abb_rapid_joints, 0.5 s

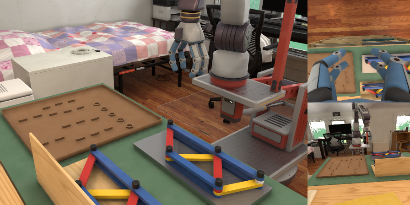R joints -19 7 120 0 53 -70, 710 136 195, 0 0 -100, 1 100 0, 60, tips 18 -38 147, 18 38 147, -18 39 146, -18 -38 147. Torso joints 291. Base. Camera 1381 802 508, -57 -71 -42, -78 62 1
MoveAbsJ [-18.8,7.0,119.5,0.2,53.3,-70.5], vmax, fine, tool0;
g_MoveTo 60.1;
Set_thumb [18.4,-38.4,147.0];
Set_index [18.4,37.7,146.8];
Set_middle [-18.4,38.5,146.5];
Set_ring [-18.4,-38.0,146.7];
Set_torso [291.1];
Set_base [0.0,0.0,0.0];

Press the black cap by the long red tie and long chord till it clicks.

Stop;
